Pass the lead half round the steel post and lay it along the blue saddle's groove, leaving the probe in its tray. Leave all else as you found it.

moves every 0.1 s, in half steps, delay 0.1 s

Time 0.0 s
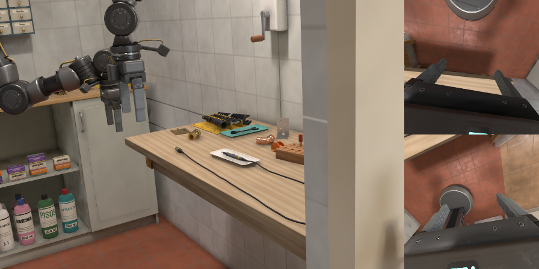C515 R456562520500600500540500408110e456474464 L422593629500600500460500592110e348562627

hold
B503500500
B512500501
B525500501
B537500501
B548500502
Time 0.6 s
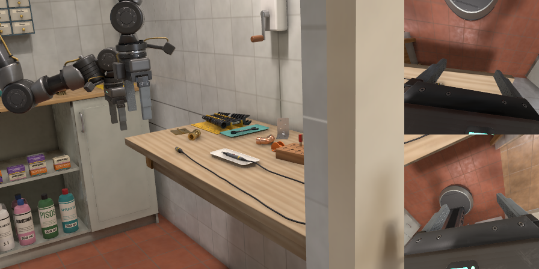C515 R461561523501600500540500408110e461474466 L428592631501600500460500592110e352562629

B556500503
B563500503
B566500503
B568500504
B567500504
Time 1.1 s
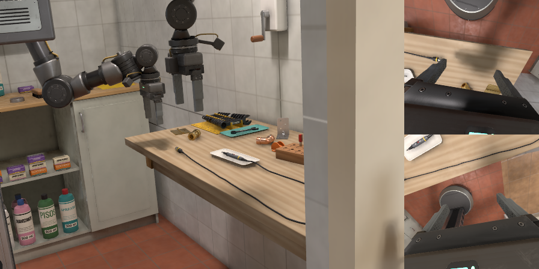C515 R491562537500600500541500409110e489474479 L456593645500600500459500591110e379562641

B563500503
B556500503
B547500502
B538500502
B526500501
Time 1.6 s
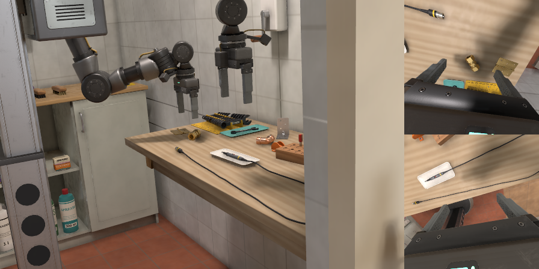C515 R519562550500600500542500409110e518474493 L483593658500600500458500591110e406562654

B513500501
hold
hold
hold
hold
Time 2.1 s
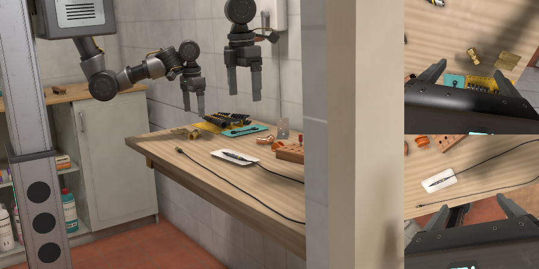C515 R523562553500600500542500409110e525474496 L486593660500600500458500591110e413562657

hold
hold
hold
hold
R503508480503518496460e490492482 L493500489500478502460
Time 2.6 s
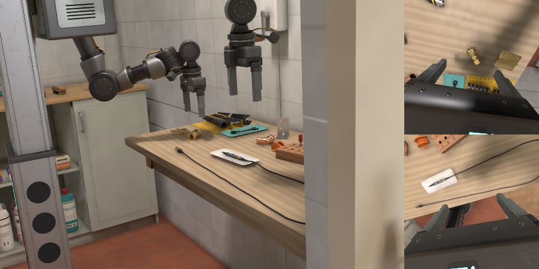C515 R523562553500600500542500409110e525474496 L487593660500600500458500591110e413562657

R512522459503534492460e478494456 L491504477497458504460
R518536432505544491460 L486506460497446504460
R521544412505544491471 L481506447497444504460
R522550400503544490500 L478504440497444504460
R524550398501544490500 L478504440495444503471
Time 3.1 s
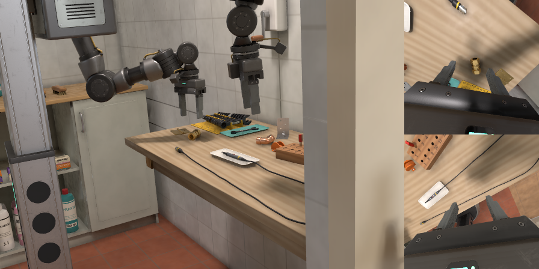C515 R527569538506600502513501401064e517475484 L484594652498600498427500568065e411562657

R524550398502544488500 L478506442493444503500
R526548401502544488500 L480508445494446501500
R524550398500544488500 L478508442496444501500
R524550398499544490500 L478506440496444501500
R523548398497544490500 L480506441494444501500
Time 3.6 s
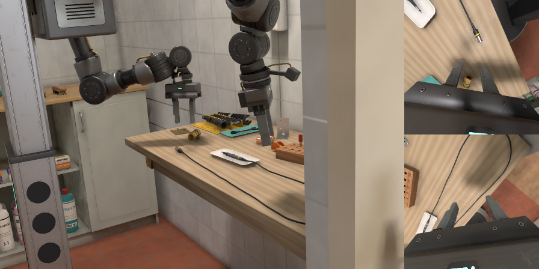C515 R533582513516599499475502403064e503479468 L478596637498600493404500527043e407563654

R524548400497544490500 L482506443494446501500
R524548400497544490500 L482506443494446501500
R522546404497542490500 L483506447494448499500
R514532431497534492500 L487504462496456499500
R507516465497524493500 L493502481498470500500
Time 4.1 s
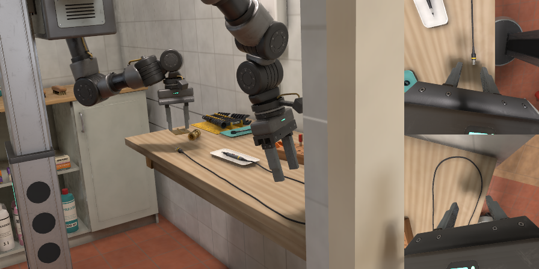C515 R539594488521597489441504419064e496481463 L474597623502599488402500480043e403564652

R504506486497518495500 L497502492498478500500
R503506492497516495500 L497502495496478499500
R501506490498516498500e492516497 L497502493496478499500
R501504490498510498500e490518497
Re491510495
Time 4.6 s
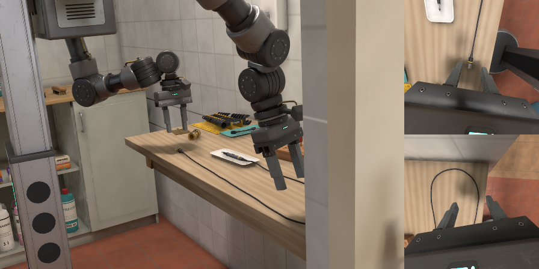C515 R540596484523596484430505429064e496483463 L473598621505599487408499461043e402564653

L500498500
R500498502500500500500 L500500502500500500500
hold
R503508492500500502472 L500510500500498500500
R512530471498500502500 L500532498
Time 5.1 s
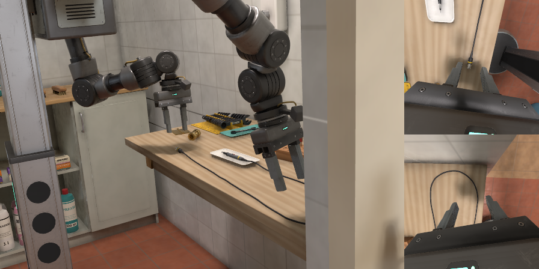C515 R540596484523596483429505430064e495485462 L473598621505599487408500460043e401564653

R516556458497502504500 L500556498500496498500
R513578463497502506500 L500570498
R509578479497502504500 L498566498
R503560492498500502500 L500548500500498500500
R500534498 L500528502
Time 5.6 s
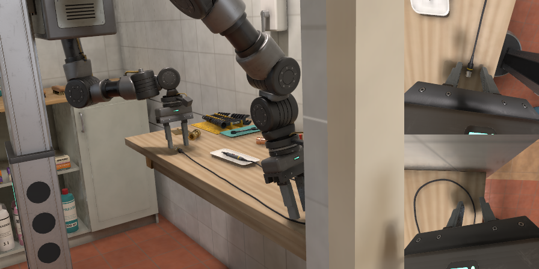C515 R543612476519596481428501430036e499493468 L473612620506599487409500458043e397564647

R498514500498500500500
L498502500
hold
hold
R500500502500500500464 L500500500500500500460
L500500500500500500460
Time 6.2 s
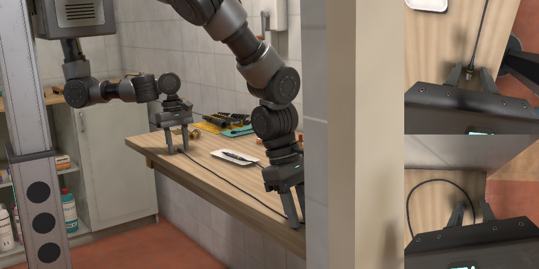C515 R543615476519596480428500430036e500496470 L473614620506599487409500458043e396564646

L500500500500500500460
L500500500500500500463
hold
hold
hold
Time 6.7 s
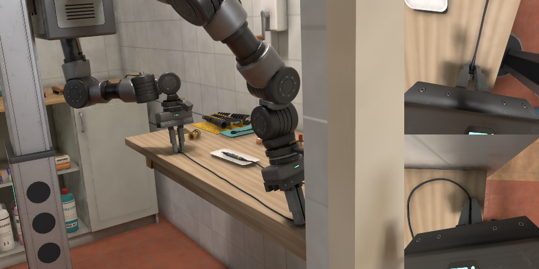C515 R543615476519596480428500430003e500496470 L473614620506599487409500458014e396564646

hold
R502482502 L502484502
R503460505 L504464503500500498500
R507426511505504497500 L505436507503498496500
R508410517507506495500 L503422510503498494500
R507420521507506493500 L500432514503498496500
R507450523505504495500 L498458514501498496500
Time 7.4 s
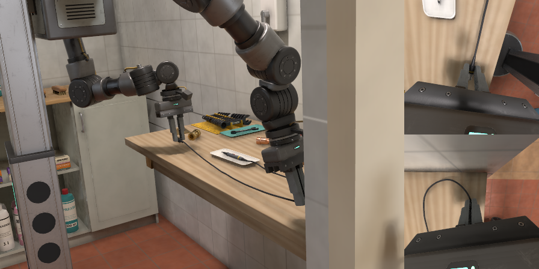C515 R544603478521596482427503432003e497489465 L474603621509599489410503457014e399564653

R507470521503504496500e487498490 L498472512503498496500
R509474520505504497500e481510489 L498476512503498496500
R505474519505504497500e474514484 L496474512503498496500
R507470519505504495500e472522486 L496474514
R508472527505504493500e473532490 L494474515501498496500
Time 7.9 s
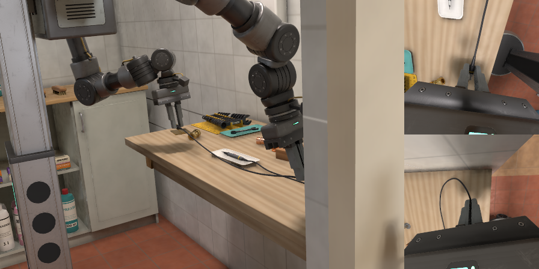C515 R546593483524596485425509435003e492487461 L474595624512599491411507455014e401564660

R512476532505504493500e475540494 L493476519503496494500
R513480536505504493500e476548499 L493478521503496494500
R513480536505504491500e475558505 L493478521503496494500
R513480536505506491500e475564509 L491478521503496494500
R519480549508506487500e475582521 L484472530505494493500
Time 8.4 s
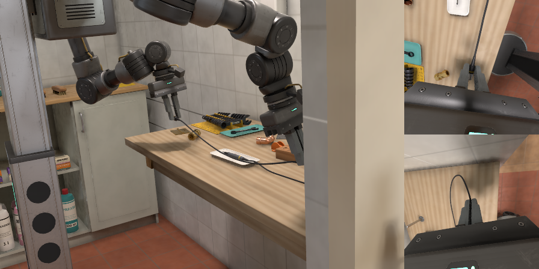C515 R548587491529595488424516438003e486498460 L472589629517598493413512453014e401564667

R528478577510508483500e476612541 L475464545506490489500
R533478598513508478500e482622558 L466462556508486487500
R535476608514506476500e491604561 L460468557508484487500
R537478608514500476500 L458476553508484489500e468482572
R539480607514496476500 L459484547505484491500e465482560
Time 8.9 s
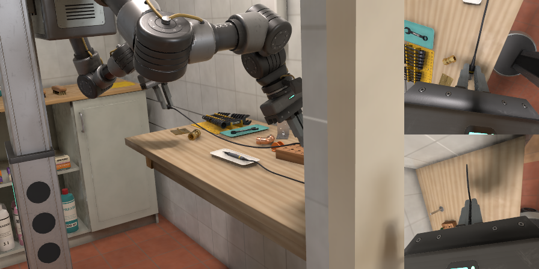C515 R554582510543590496424533444003e481522470 L465581639527596501419523446014e398561684

R544484603511494477500 L466490542505484493500
R550486600511494479500e513554562 L477496537503484496500
R559488595508496485500e522548570 L491498535502484498500
R566492592508496489500 L505502533500482500500
R574494587505498493500 L522500533500482500500
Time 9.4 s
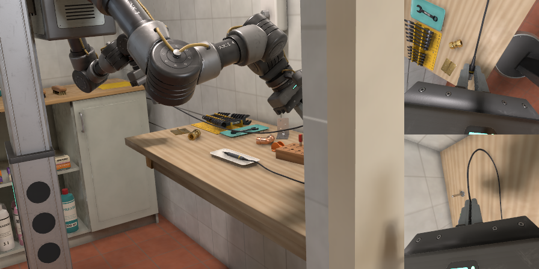C515 R564579533557582505432550446003e484535484 L458578649531595508428529437014e392557696

R580498580503498494500 L534502531500484500500
R584500575500500498500 L548500533502484500500
R585502573497502504500 L559500541502486500500
R582508576495502509500 L565498554500486500500
R575514583492504513500 L567498570500486498500
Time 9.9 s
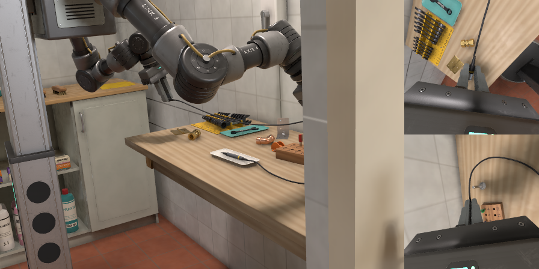C515 R585578555559580507434553446003e498538505 L467578658529595513438529427014e396557695

R556526587490506517500e571464611 L555500581500488498500
R533538592489506519500e558464615 L536500590502490498500
R505550592487506518500e541470613 L509500590502492500500
R481558590489506519500 L488498587502492500500
R464556582492506515500 L471500579500494500500
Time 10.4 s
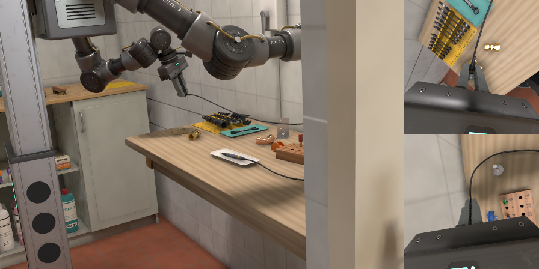C515 R597586577547588498426538445003e514530533 L478578678528595516446529421014e398557693

R458548569494504511500 L462500569500496498500
R460534553495502507500 L464500552
R471522534 L473498535502498500500
R483512518 L485498518
R493506507
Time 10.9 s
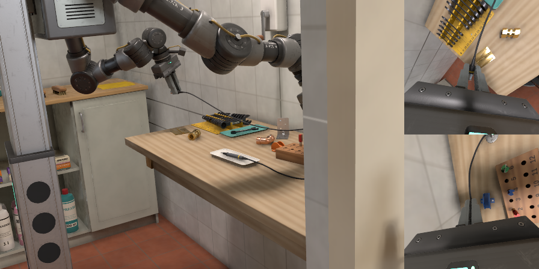C515 R589596593539592492421528446003e513530549 L471578693528595516448529419014e388558694

L500500502
hold
hold
hold
R491502507 L482510501493490503500e492500503
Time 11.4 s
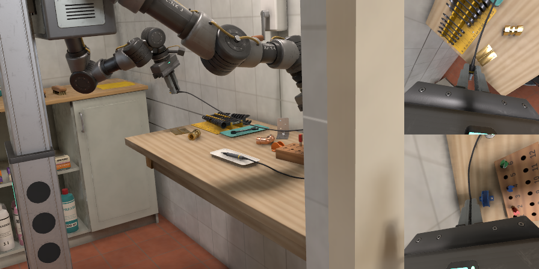C515 R588597594539592492421528446003e512531550 L470578694528595517449529419014e388557695

R480504515 L463522503487478508500
R464504527 L440538508482472510500
R455504536500502500500 L428548510482470510500
R452506540e480518511 L425560503480470509500
R452512538e482516512 L434570493481470507500
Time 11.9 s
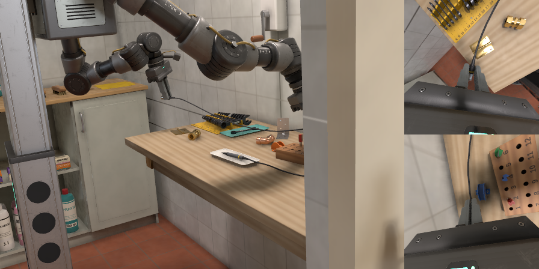C515 R582598599539592492421528446003e509534551 L460585696520597510462518409014e381559692

R464526529 L452578479481472505500
R473546520 L466584467483474506500
R486558510 L475586462487480504500
R495558503 L476582466493488503500
R498544502 L480564473
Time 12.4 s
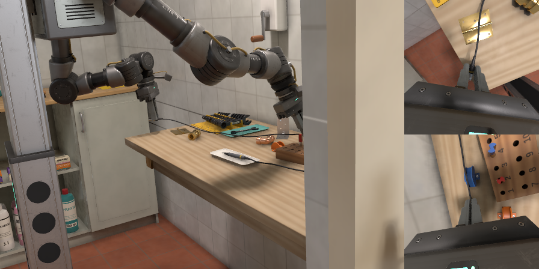C515 R574606605538592491420528447003e506537554 L448604690515599498483501401014e374564672

R498528502 L486542482
R500512500 L495518493
R500504500
L500500502
L500500500
